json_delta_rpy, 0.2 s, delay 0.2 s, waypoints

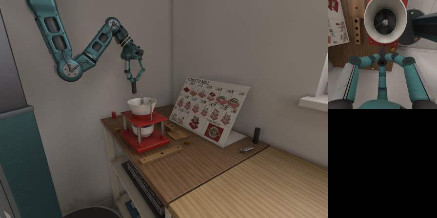R 361 -162 297, 2 -1 -100, -58 81 -2, 15, tips 0 -15 151, 13 8 151, -15 9 152. Base. Camera -310 -681 420, 84 44 -32, 46 -89 -1

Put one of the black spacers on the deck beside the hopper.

{"arm": {"position": {"x": 0.0, "y": 0.0, "z": -4.1}, "rotation": {"roll": 0.1, "pitch": 0.2, "yaw": -0.2}, "grip": 0.00, "thumb": {"thumb_x": -0.5, "thumb_y": 19.4, "thumb_z": -10.6}, "index": {"index_x": -26.0, "index_y": -12.0, "index_z": -17.0}, "middle": {"middle_x": 27.9, "middle_y": -17.0, "middle_z": -20.9}}, "base": {"forward": -0.1, "left": 0.0, "turn_left": 0.0}}
